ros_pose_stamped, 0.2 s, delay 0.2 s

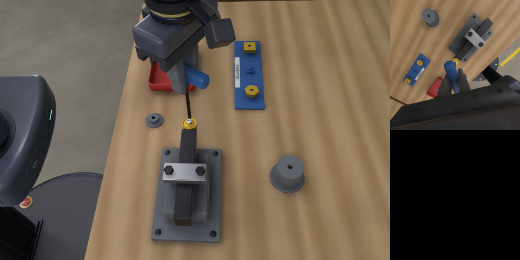R 480 -12 184, 0 0 -100, -60 -80 0, 17. Base. Camera 516 -365 559, -5 57 -82, 100 0 -6
pose: {position: {x: 0.4797, y: -0.0119, z: 0.1844}, orientation: {x: 0.948, y: -0.318, z: 0.002, w: 0.001}}
gripper: {position: 0.0172}
base: {forward: 0.0000, left: 0.0000, turn_left: 0.000}

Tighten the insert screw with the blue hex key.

pose: {position: {x: 0.4798, y: -0.0113, z: 0.1840}, orientation: {x: 0.991, y: -0.135, z: 0.001, w: 0.000}}
gripper: {position: 0.0000}
base: {forward: 0.0001, left: 0.0001, turn_left: 0.000}
